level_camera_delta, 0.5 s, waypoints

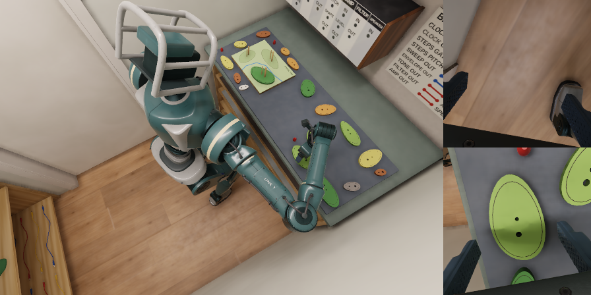R 291 903 332, 0 100 0, 82 0 57, 90. L -368 1434 788, 0 100 1, 70 1 -71, 110. Base. Camera 1773, -8 92 38, 100 8 0

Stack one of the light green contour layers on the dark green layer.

R504549494 B500500500
